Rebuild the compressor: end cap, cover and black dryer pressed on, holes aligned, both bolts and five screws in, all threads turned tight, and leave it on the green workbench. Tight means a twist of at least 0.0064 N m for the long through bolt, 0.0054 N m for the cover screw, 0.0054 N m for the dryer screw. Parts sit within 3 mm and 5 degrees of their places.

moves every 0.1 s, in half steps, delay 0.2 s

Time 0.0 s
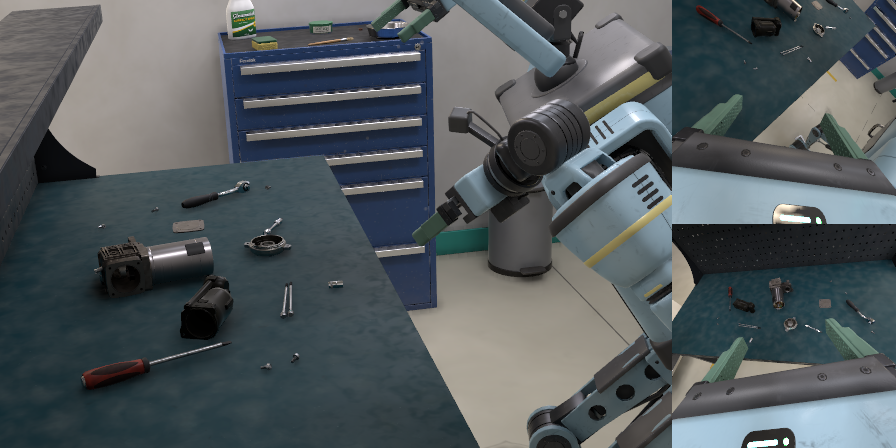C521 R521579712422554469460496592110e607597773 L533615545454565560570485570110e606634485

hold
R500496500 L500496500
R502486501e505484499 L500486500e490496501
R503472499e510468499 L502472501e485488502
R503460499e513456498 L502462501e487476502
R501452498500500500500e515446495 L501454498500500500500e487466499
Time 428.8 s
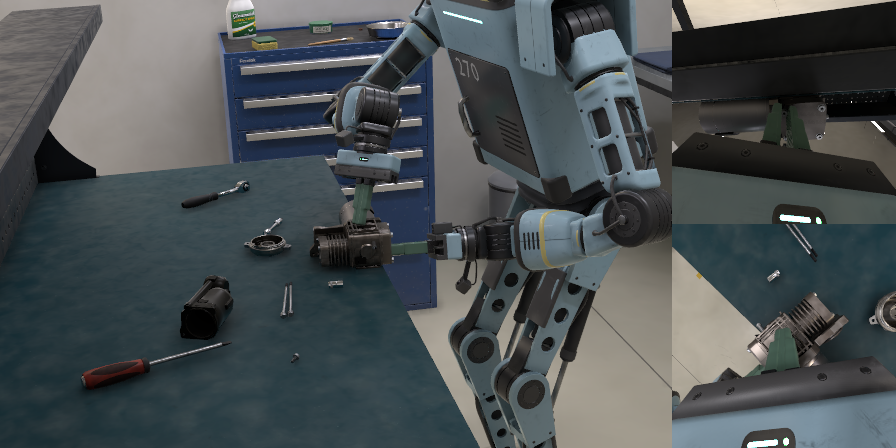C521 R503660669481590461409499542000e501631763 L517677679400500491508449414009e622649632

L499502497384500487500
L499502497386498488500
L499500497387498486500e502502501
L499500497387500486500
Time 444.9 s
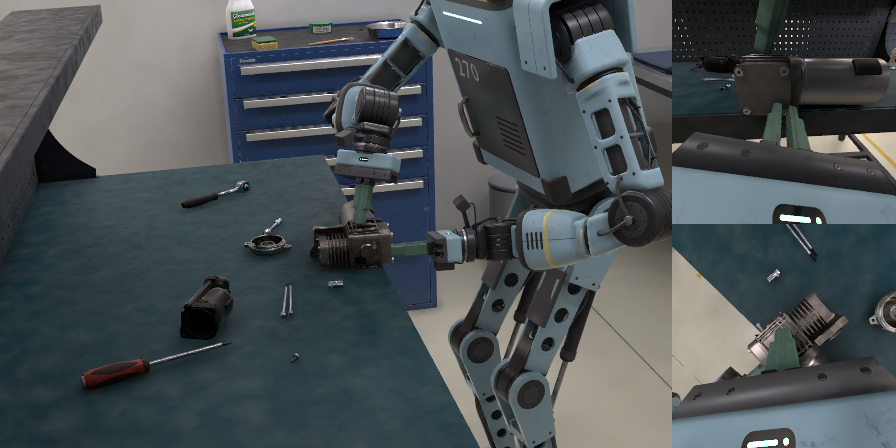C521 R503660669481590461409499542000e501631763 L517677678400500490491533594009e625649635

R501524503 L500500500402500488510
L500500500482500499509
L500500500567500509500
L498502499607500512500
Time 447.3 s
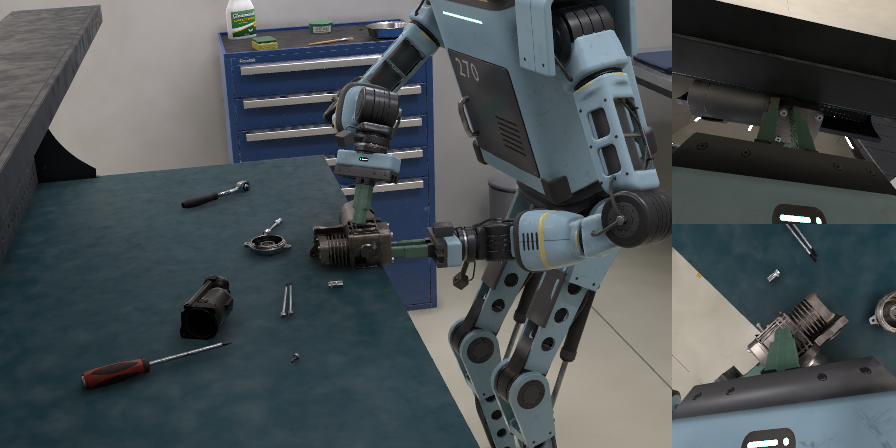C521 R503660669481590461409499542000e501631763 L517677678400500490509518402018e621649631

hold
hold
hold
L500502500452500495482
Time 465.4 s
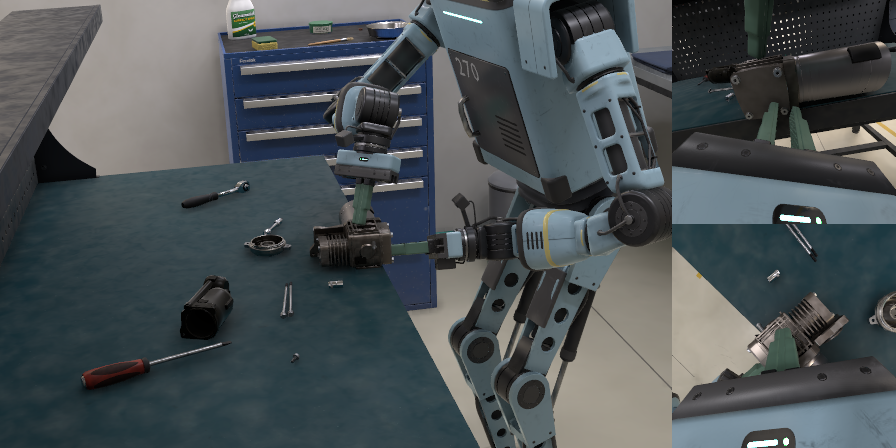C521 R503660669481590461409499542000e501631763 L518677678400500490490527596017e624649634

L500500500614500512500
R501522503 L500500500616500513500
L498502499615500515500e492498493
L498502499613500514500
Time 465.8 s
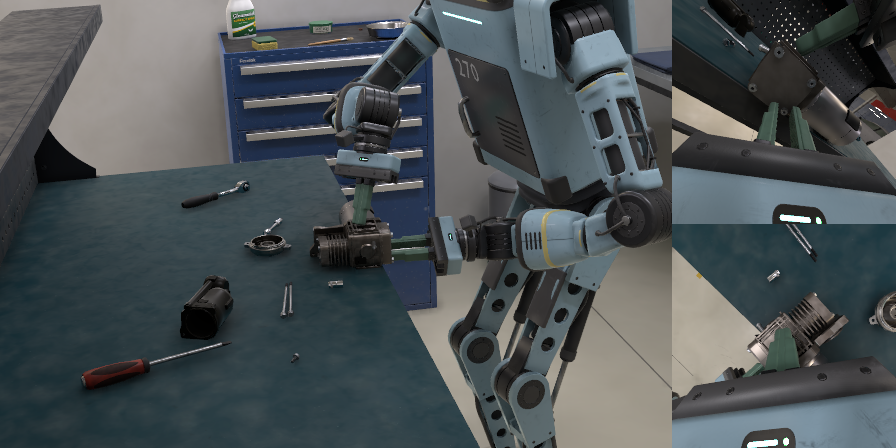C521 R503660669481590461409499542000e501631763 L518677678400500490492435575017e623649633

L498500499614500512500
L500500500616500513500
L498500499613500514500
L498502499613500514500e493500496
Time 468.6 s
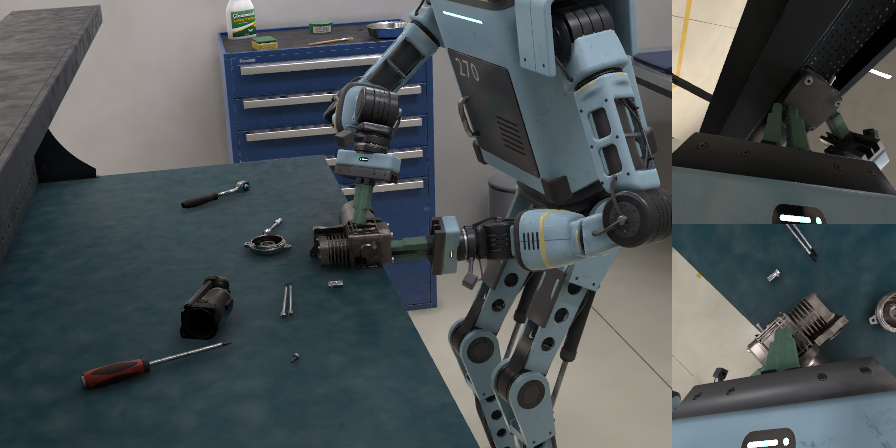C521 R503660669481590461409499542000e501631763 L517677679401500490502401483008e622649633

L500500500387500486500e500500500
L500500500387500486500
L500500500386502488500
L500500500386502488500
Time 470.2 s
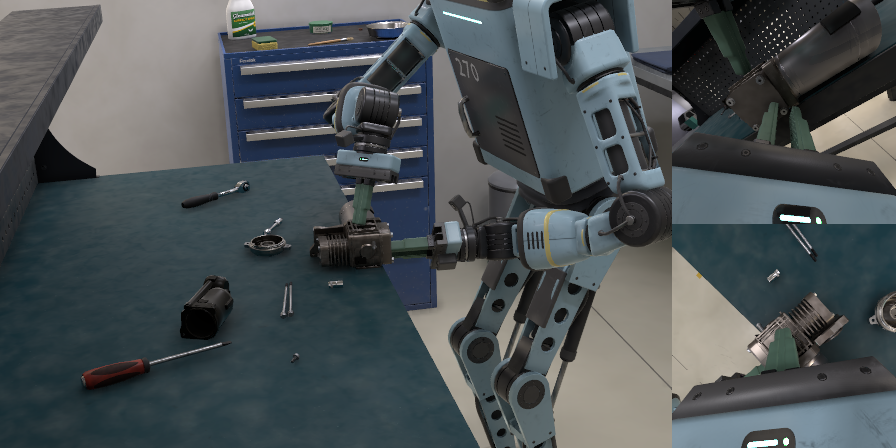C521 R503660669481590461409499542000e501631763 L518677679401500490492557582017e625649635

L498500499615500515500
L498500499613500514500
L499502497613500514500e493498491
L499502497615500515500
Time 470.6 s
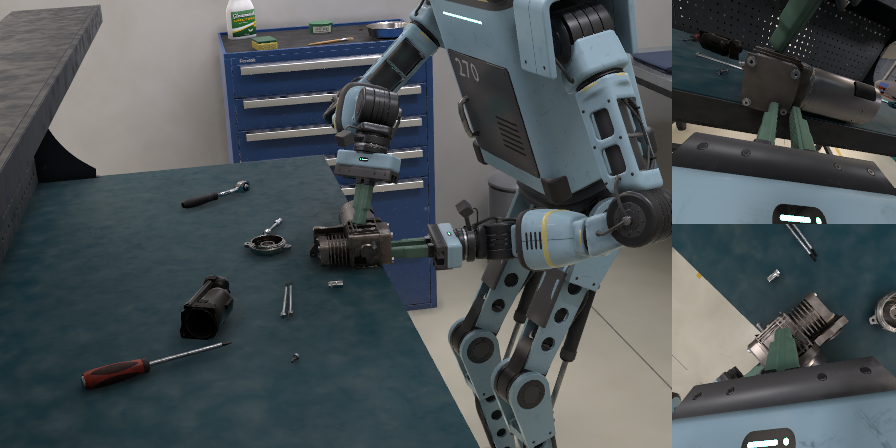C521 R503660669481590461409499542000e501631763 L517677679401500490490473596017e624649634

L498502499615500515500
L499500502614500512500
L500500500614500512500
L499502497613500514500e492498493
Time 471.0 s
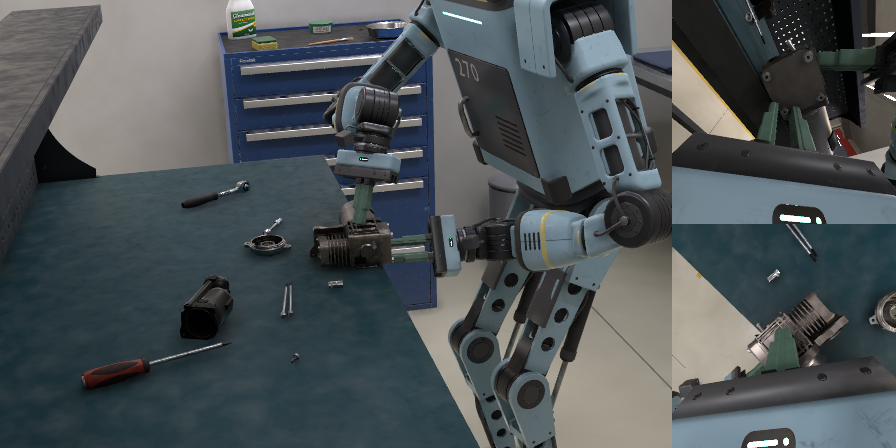C521 R503660669481590461409499542000e501631763 L517677679401500490495414551017e623649633

L498500499615500515500
L498500499615500515500
L500502500613500514500
L500502500613500514500
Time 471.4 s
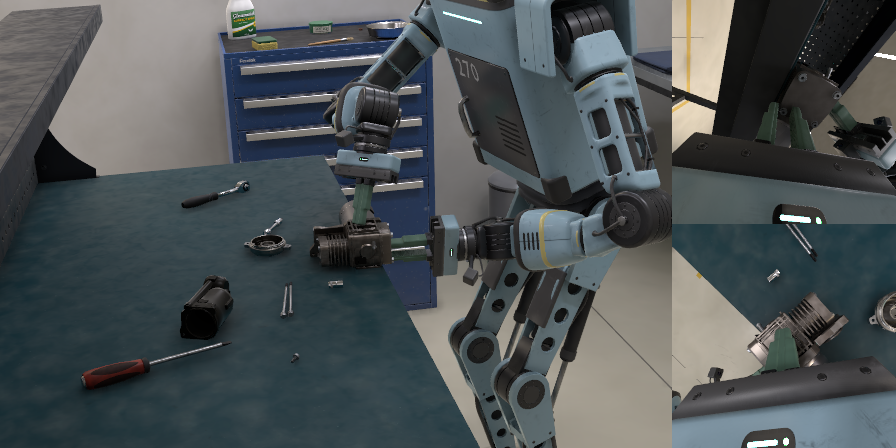C521 R503660669481590461409499542000e501631763 L517677678401500490504406467017e622649632

L500500500615500515500e494498494
L498500499615500515500
L497502498613502514500
L498502499613502514500
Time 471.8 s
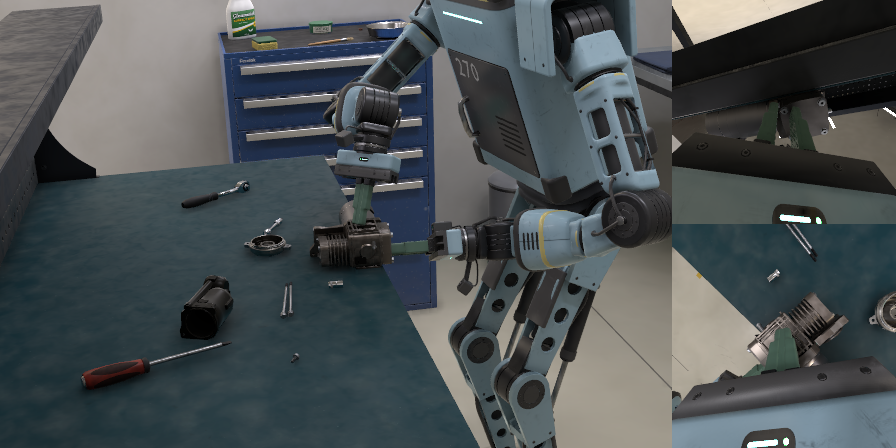C521 R503660669481590461409499542000e501631763 L518677679401500490510475404017e621649632

L501500498607500512500
L500500500568500508500
hold
hold
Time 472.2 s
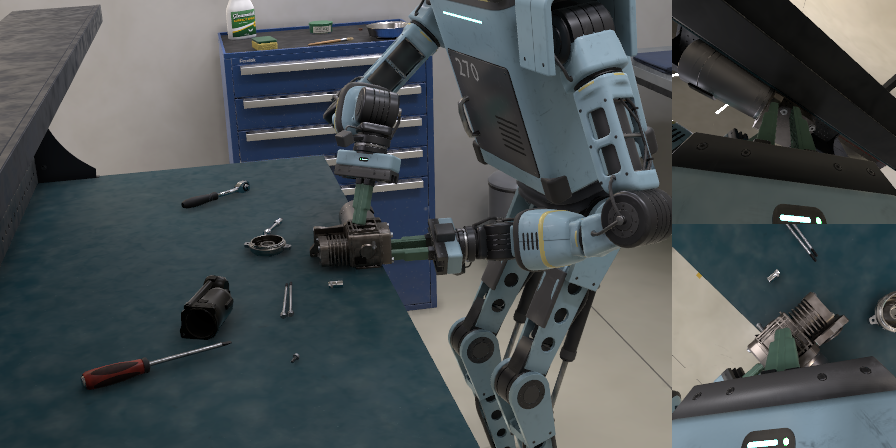C521 R503660669481590461409499542000e501631763 L518677679401500490509543410017e621649632

hold
L499500497452500495482e496498495
L498500496403500486500
L498500499388500484500
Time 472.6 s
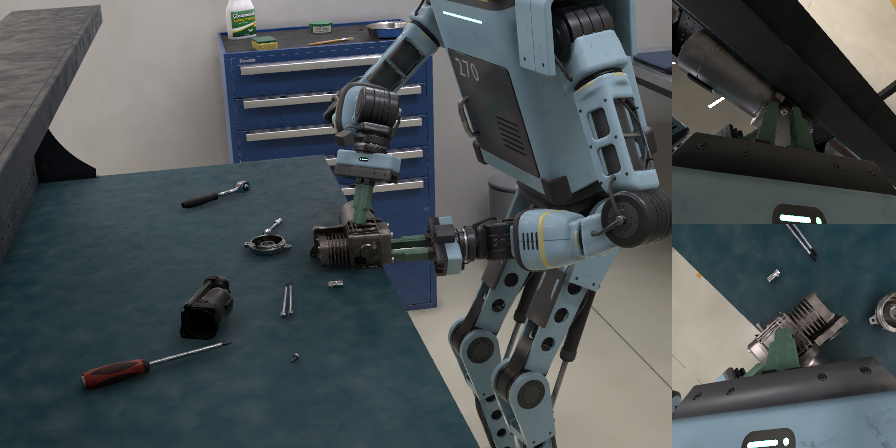C521 R503660669481590461409499542000e501631763 L518677678401500490509533406009e621649631

L498500499387500486500
L498500499387500486500
L498500499385500485500e498500499
L498500499384500487500
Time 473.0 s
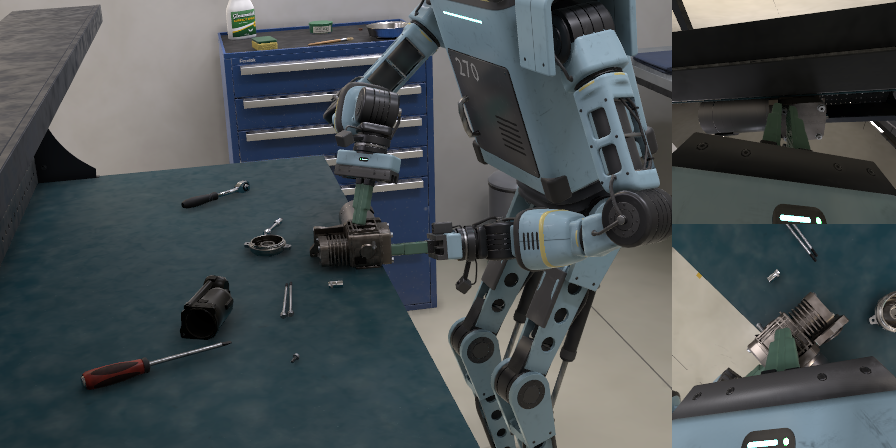C521 R503660669481590461409499542000e501631763 L518677679400500490509459409008e621649632

L499500497386500488500
L499500497387500486500
L499500497387500486500
L499500497386500488500
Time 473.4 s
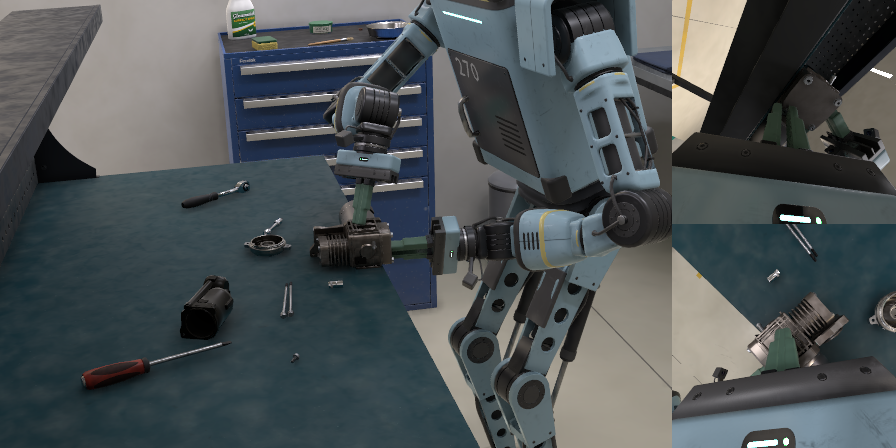C521 R503660669481590461409499542000e501631763 L518677679400501491501401484008e622649632

L499500497386500488500e500502500
L499500497387500486500
L499500497387500486500
L499500497386500488500
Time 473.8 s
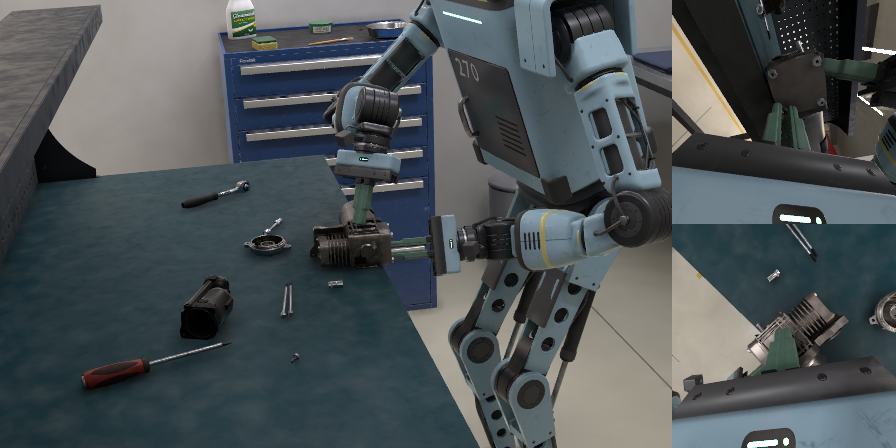C521 R503660669481590461409500542000e501631763 L517677679400501491493424564008e623649632

L499500497386500488500e499500502
L499500497384500487500
L499500497384500487500
R501524503 L499500497386500488500
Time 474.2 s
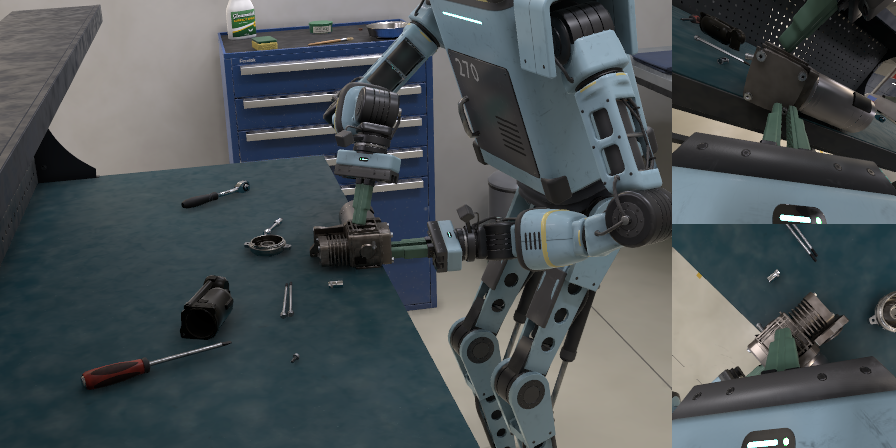C521 R503660669481590461409499542000e501631763 L517677679400501491491501600008e623649633

L499500497395500489500
L499500497435500492500
L498500499476500497500
hold
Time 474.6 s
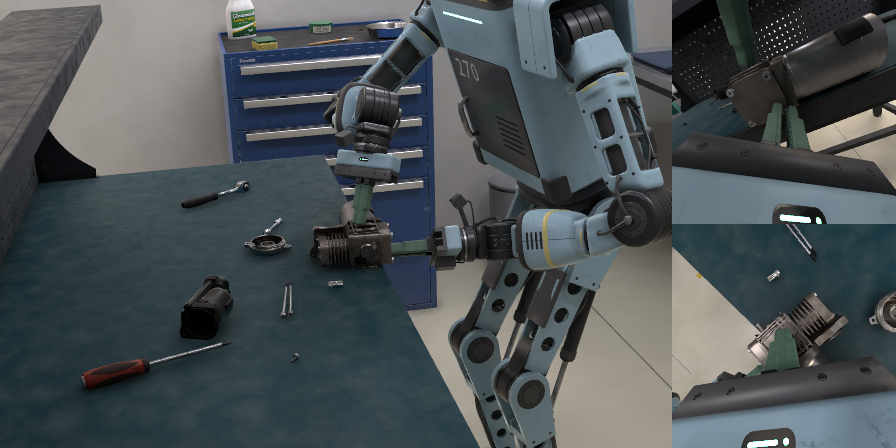C521 R503660669481590461409499542000e501631763 L517677678400500490493566575008e624649634

hold
L499500497455500494500e498498496
L499500497416500489500
L499500497439500494500
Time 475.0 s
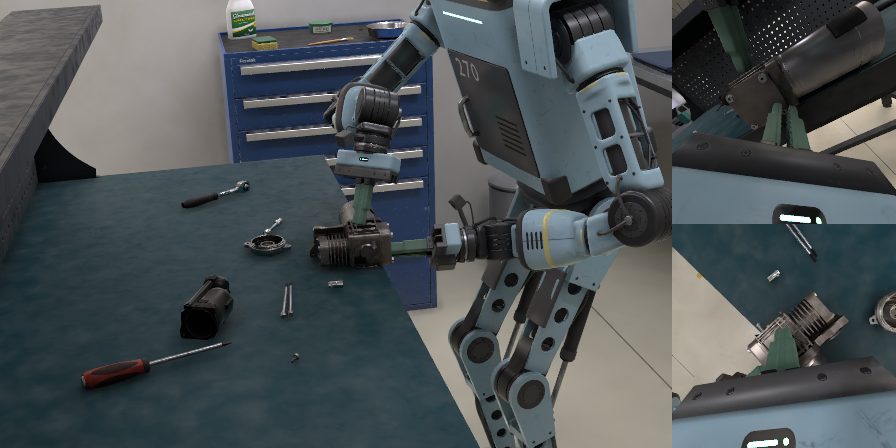C521 R503660669481590461409499542000e501631763 L517677678400500490494578563008e624649634

L499500497478500498500
hold
hold
L500500500548500505510
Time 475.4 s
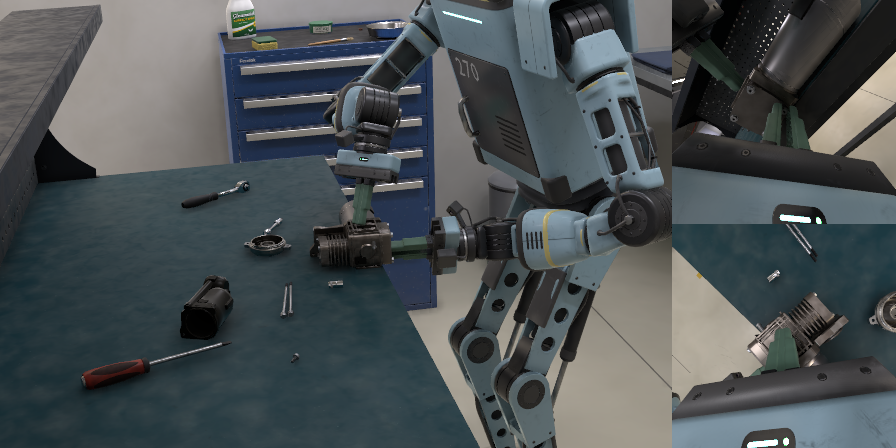C521 R503660669481590461409499542000e501631763 L517677678400500490496592539008e624649635

L500500500596500511509
L500500500613500514500
L498500499615498515500e492500493
L498500499615498515500
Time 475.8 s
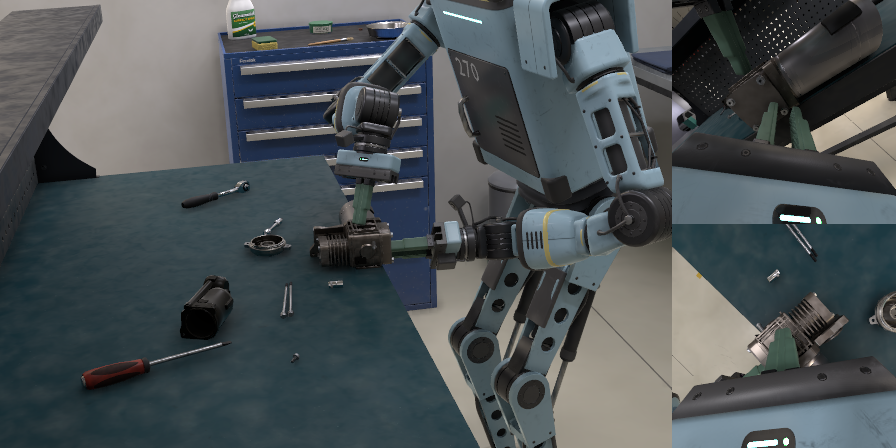C521 R503660669481590461409499542000e501631763 L518677679400500490492556582018e624649634

L498502499613500514500
L500502500613502514500
R501522503 L500500500615500515500
L498500499616500513500e494500494
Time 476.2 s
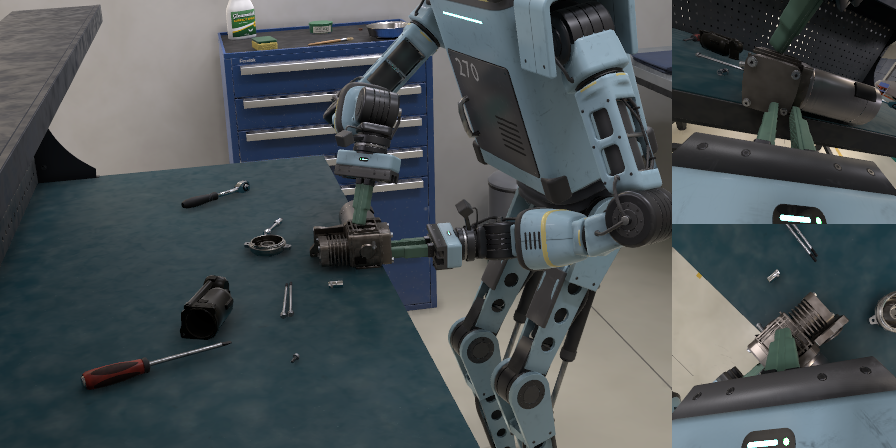C521 R503660669481590461409499542000e501631763 L517677679400500490491473596017e623649633

L498502499614500512500
L499500497613500514500
L500500500615500515500
L498502499615500515500e493498496
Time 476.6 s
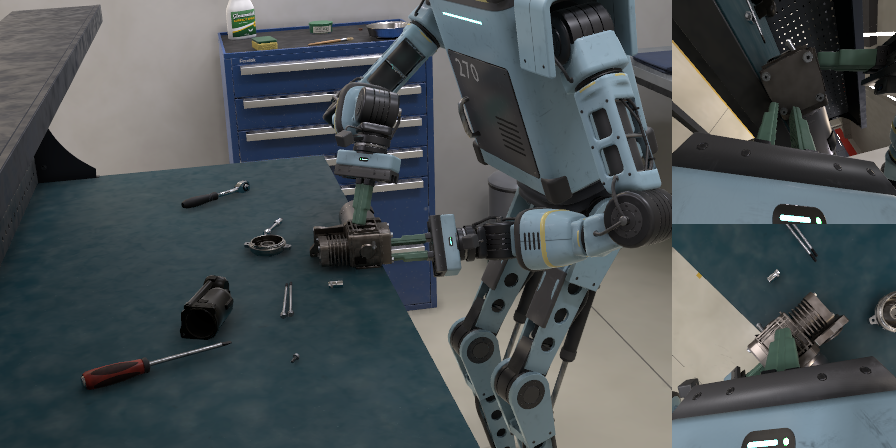C521 R503660669481590461409499542000e501631763 L517677678400500490496409541017e622649633

L498502499613500514500
L498500499614500512500
L500502500614500512500
R501524503 L500500500613500514500e496500495
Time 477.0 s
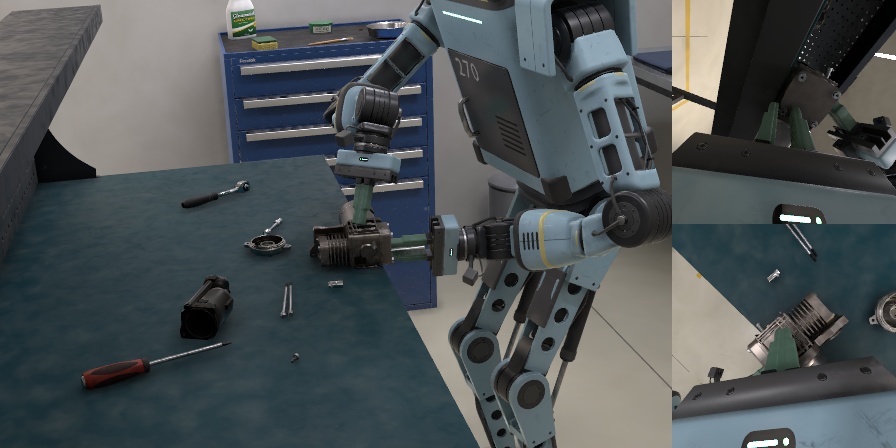C521 R503660669481590461409499542000e501631763 L517677679400500490504410456017e622649632

L500500500615500515500
L498500499615500515500
L497500498613500514500
R501522503 L499502497613500514500
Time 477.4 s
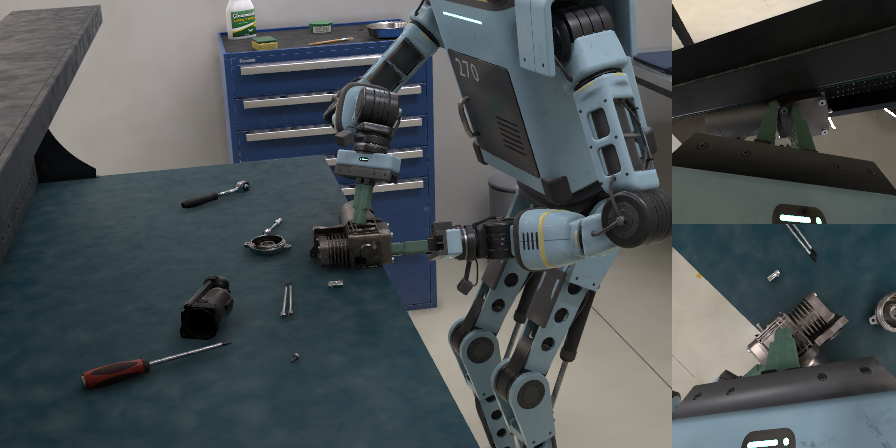C521 R503660669481590461409499542000e501631763 L518677679401500490510476403017e621649632

L499502497607500512500e494498494
L498500499566500507500
L498500499524500503500
hold
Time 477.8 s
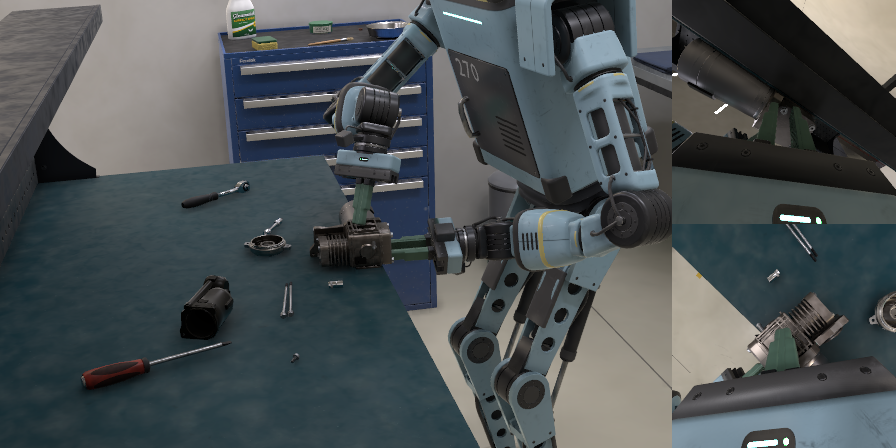C521 R503660669481590461409499542000e501631763 L517676678401500490509545411017e620649631

hold
L500502500450502494482
L500502500401502487500
L500502500384500487500
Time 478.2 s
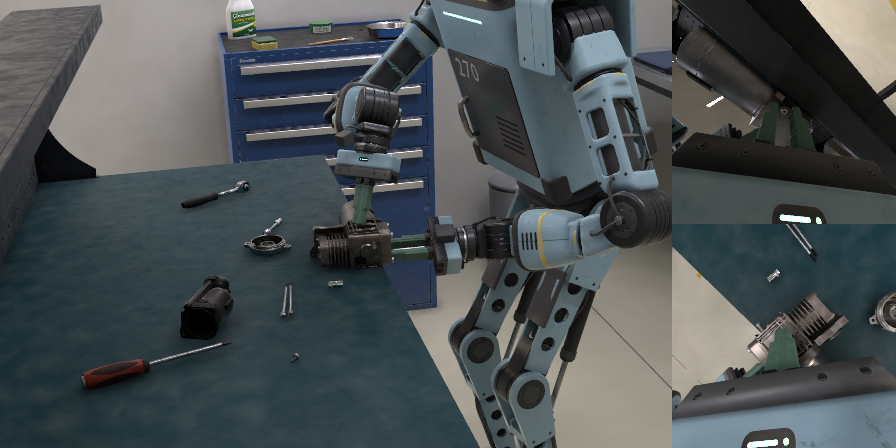C521 R503660669481590461409499542000e501631763 L517677679401500490509543410017e620649631

L500502500386500488500
L500502500387500486500e500500500
L498500499385500485500
L498500499385500485500
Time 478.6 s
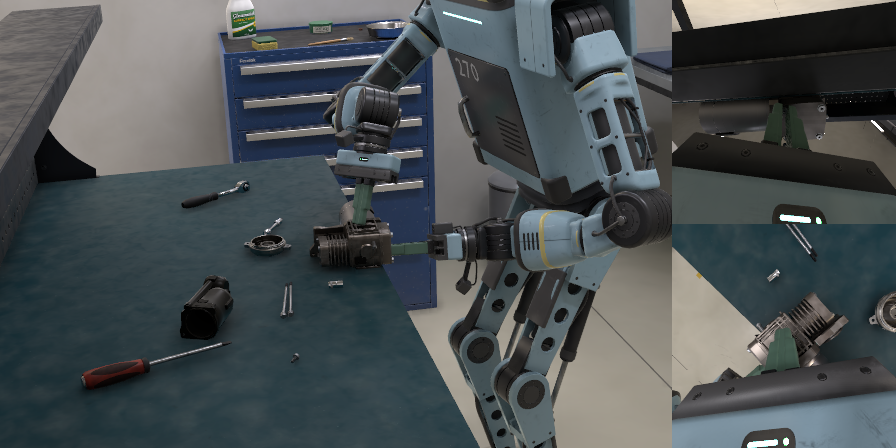C521 R503660669481590461409499542000e501631763 L518677679400500491509459409007e621649632

L498500499384500487500
L498502499384500487500
L498502499385500485500e498500499
L498500499387500486500
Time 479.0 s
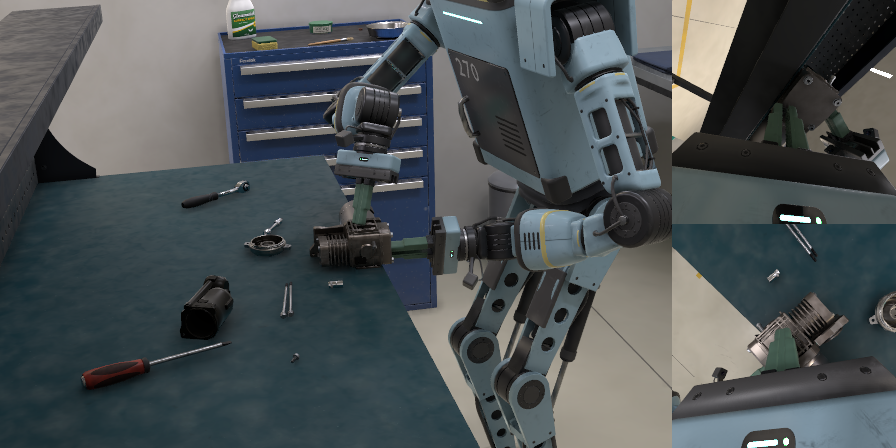C521 R503660669481590461409499542000e501631763 L518677678400500490502401484007e622649632

L498500499386500488500
L498500499384500487500
L498502499385500485500
L498502499385500485500
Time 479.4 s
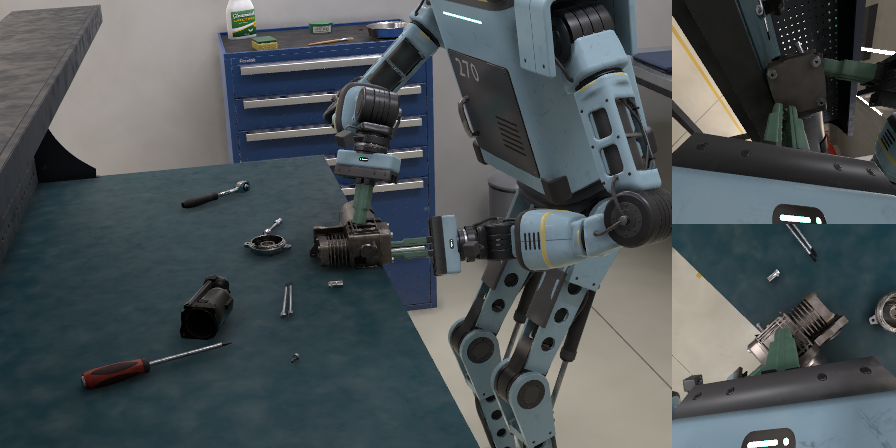C521 R503660669481590461409499542000e501631763 L518677679400500490494424565007e623649633

L498502499384500487500e500500500
L498500499386500488500
L498498499386502488500
L498500499385500485500
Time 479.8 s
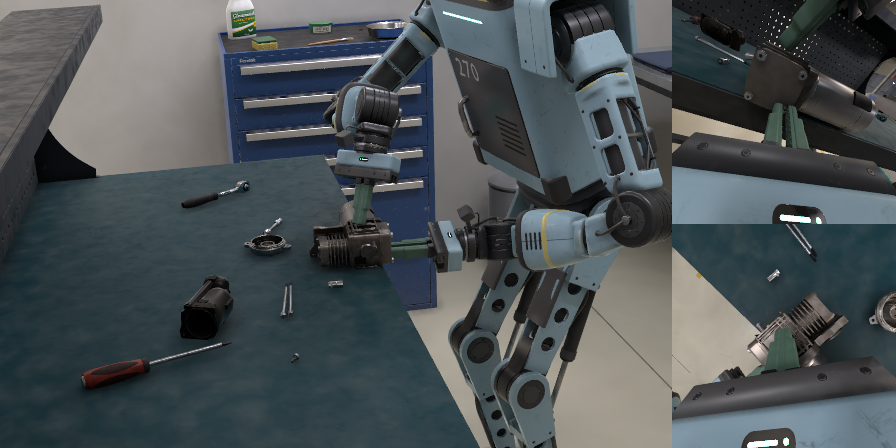C521 R503660669481590461409499542000e501631763 L518677678400500490490490599007e623649633

L498500499393500488500
L498502499432500492500
hold
hold
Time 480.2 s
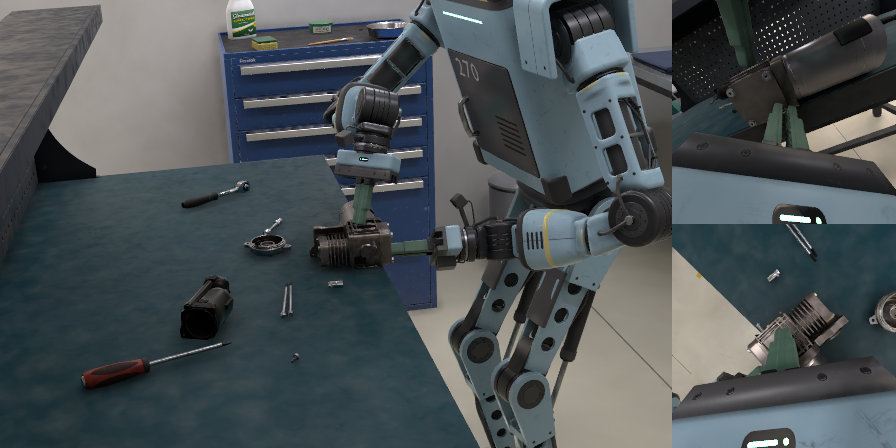C521 R503660669481590461409499542000e501631763 L518677679400500490493567574007e625649635

hold
L498500499453500493500e498498496
L498500499412500487500
L498500499435502492500
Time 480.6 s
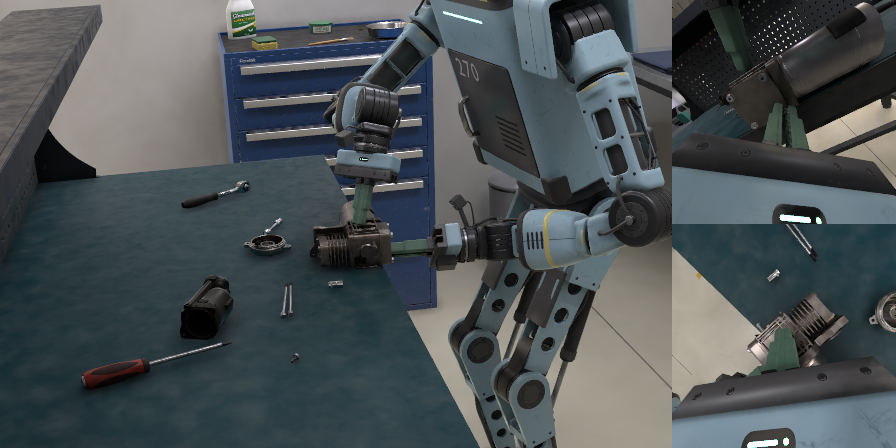C521 R503660669481590461409499542000e501631763 L518677679400500490494578563007e625649635

hold
L498502499496500500500
hold
hold
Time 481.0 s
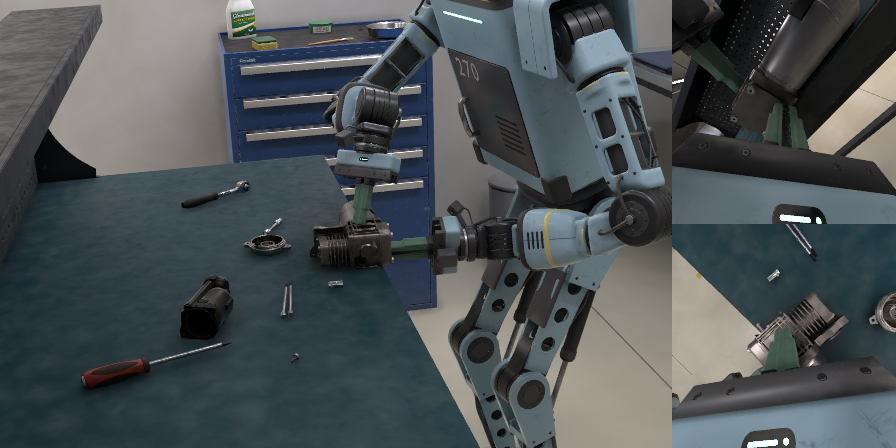C521 R503660669481590461409499542000e501631763 L518677679400500491496592538006e625649635

L498500499501500498511
hold
hold
L498502499
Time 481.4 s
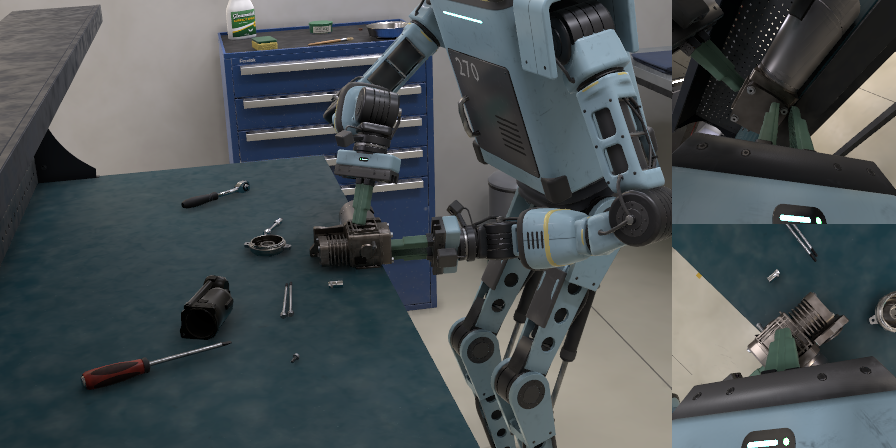C521 R503660669481590461409499542000e501631763 L518677679400501490497592539017e625649635

hold
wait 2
R500486507502498497500 L525500501
R501454514502490497540 L546496497504502500500
R498458534498468499540 L540480472520510498500
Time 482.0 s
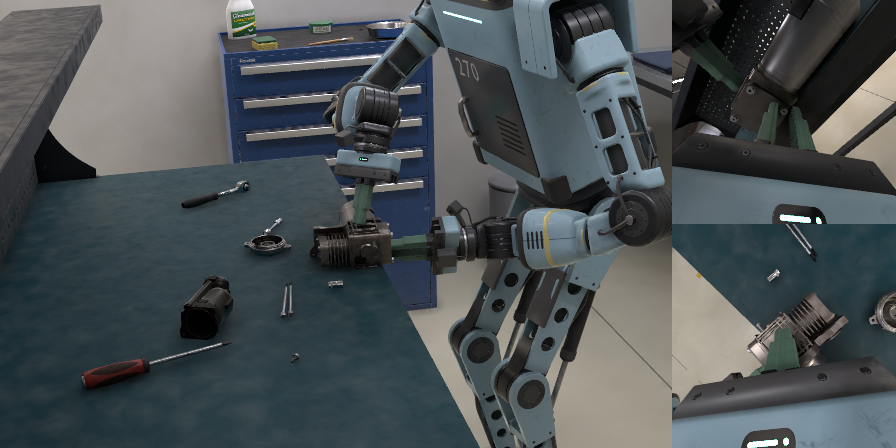C521 R503660669481590461409499542000e501631763 L517677679400501490497592539017e625649635

R502496559496446500540 L519464444538516495500
R500522574492434498540 L501452424553522492500
R502526575492432498540 L493446414559524491500
R502518548495458497540 L492448420555522491500
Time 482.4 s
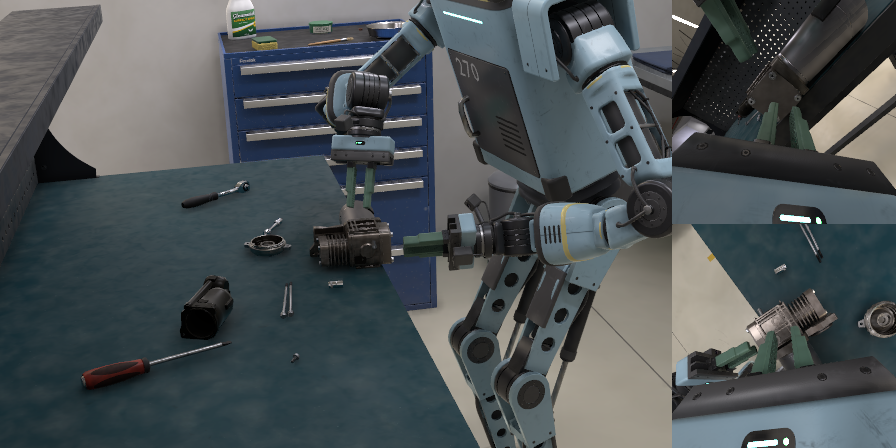C521 R503654676491590457402500520027e496628772 L525673672400504497502585552017e630640624

R502506515499486497540 L493454430549518492500
R502502501500498500529 L493458433545516494500
R498502499500500500500 L494460436543516495500
L495462441541516494500
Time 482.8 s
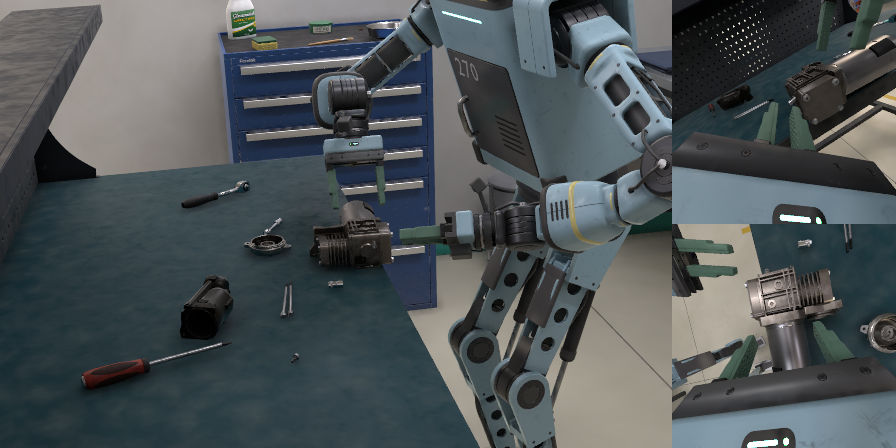C521 R503657687507588452401502488085e493628787 L523661655402509517519557580017e628618603

L494462443541514494500
L494464443541514494500
L494462443541514494500
L495460441541514494500
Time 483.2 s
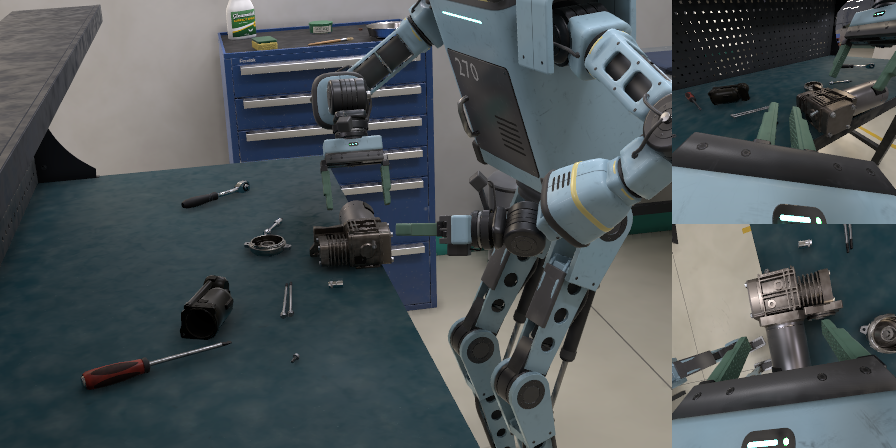C521 R503657687507588452401502488100e493628787 L521653642405506531532529590017e626601595

L496470456531512495500
L498488480
L500498496504502500500
hold
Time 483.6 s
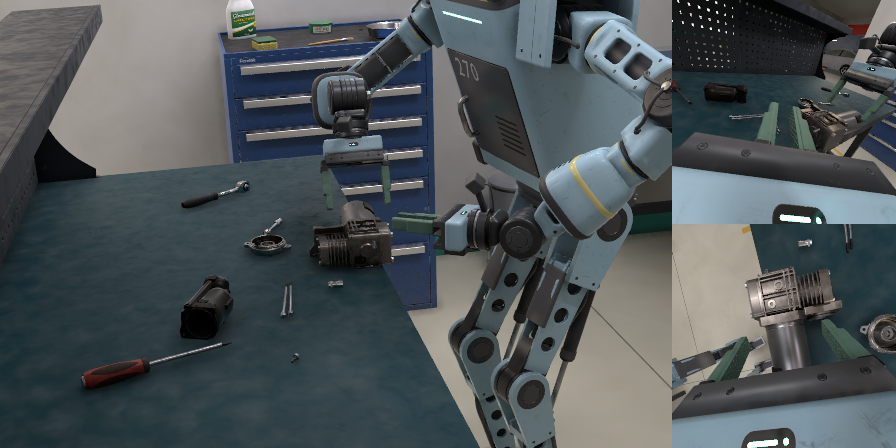C521 R503657687507588452401502488100e493628787 L520645630410501543543501590017e625592592

hold
hold
R505542499499502502488
R508580498499504502500
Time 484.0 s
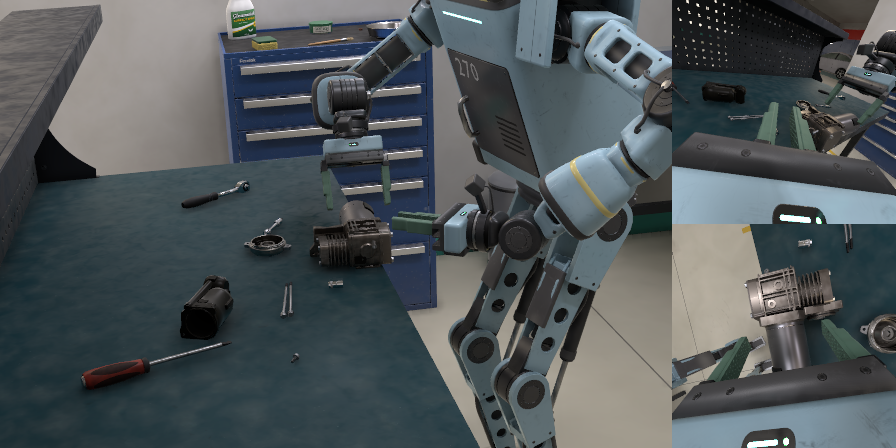C521 R503657687507588452401502488100e493628787 L520645629410500543543500590017e625592592

R505582499
R502560501
R501532503
R500510500
